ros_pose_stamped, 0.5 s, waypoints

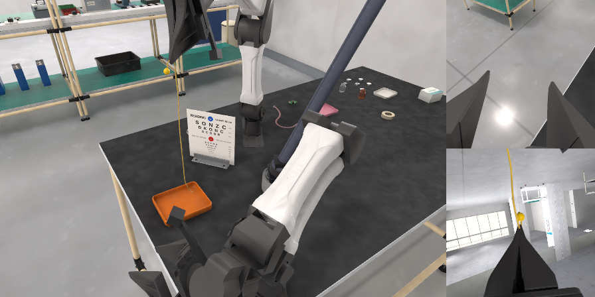R 252 87 405, 40 82 -41, -90 44 -1, 0. L 290 321 106, 87 -23 -44, -38 -89 -27, 75. Camera 144 667 603, 2 -82 -57, -100 -2 0
right_pose: {position: {x: 0.2517, y: 0.0865, z: 0.4048}, orientation: {x: -0.449, y: 0.708, z: 0.285, w: 0.464}}
right_gripper: {position: 0.0000}
left_pose: {position: {x: 0.2898, y: 0.3212, z: 0.1060}, orientation: {x: -0.816, y: 0.239, z: -0.527, w: 0.012}}
left_gripper: {position: 0.0750}

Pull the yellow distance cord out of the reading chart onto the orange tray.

right_pose: {position: {x: 0.2908, y: 0.0723, z: 0.3341}, orientation: {x: -0.454, y: 0.763, z: 0.231, w: 0.398}}
left_pose: {position: {x: 0.2897, y: 0.3211, z: 0.1058}, orientation: {x: -0.816, y: 0.238, z: -0.527, w: 0.012}}
